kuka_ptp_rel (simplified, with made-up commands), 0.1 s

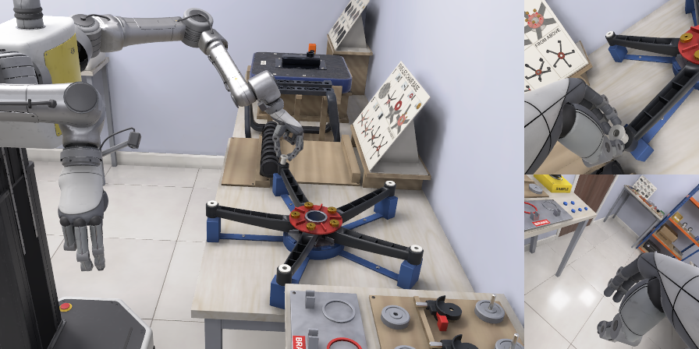R joints 103 122 -105 124 -115 91 -79, 365 -580 1093, 0 0 -100, 17 -99 0, 38, tips 14 24 134, 26 77 136, 7 78 135, -11 44 71. L joints 76 58 -94 100 56 -48 77, 709 217 919, -15 -9 -99, -99 2 15, 17, tips 16 -33 134, 26 -67 135, 7 -65 135, -11 -47 60. Torso joints 762. Base. Camera 640 -1289 1620, 0 89 -46, 100 2 4

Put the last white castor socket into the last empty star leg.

R: PTP_REL {A1 -0.10, A2 -0.04, A3 -0.17, A4 0.03, A5 -0.12, A6 -0.20, A7 0.15}
R: GRIP(37.5)
L: PTP_REL {A1 0.02, A2 -0.09, A3 -0.31, A4 -0.19, A5 -0.11, A6 0.30, A7 0.11}
L: GRIP(2.2)
SET_torso({t1 1.4})
